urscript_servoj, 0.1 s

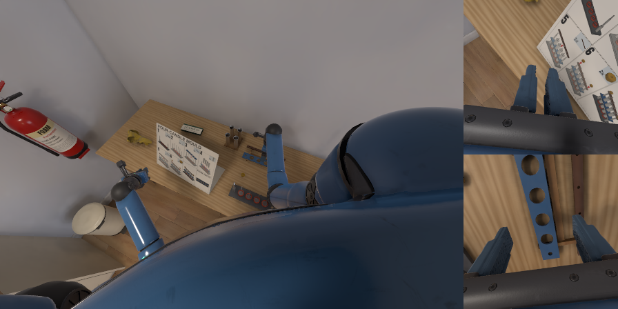R joints 25 9 88 0 -97 112, 451 -388 916, -1 0 -100, 68 -73 -1, 82. L joints 13 -5 109 14 -61 160, 550 276 1013, 70 -6 -71, -8 -100 0, 16. Torso joints 830. Base. Camera 91 -24 1739, 46 -18 -87, -37 -93 0
servoj([0.4361, 0.1514, 1.5288, 0.0010, -1.6887, 1.9560]) # right
rq_move(33) # right
servoj([0.2283, -0.0903, 1.9089, 0.2453, -1.0718, 2.7987]) # left
rq_move(213) # left
set_torso([0.830])
set_base([0.000, 0.000, 0.0000])

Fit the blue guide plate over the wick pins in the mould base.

servoj([0.4359, 0.1520, 1.5148, 0.0009, -1.6754, 1.9562]) # right
rq_move(87) # right
set_base([0.000, 0.000, 0.0002])
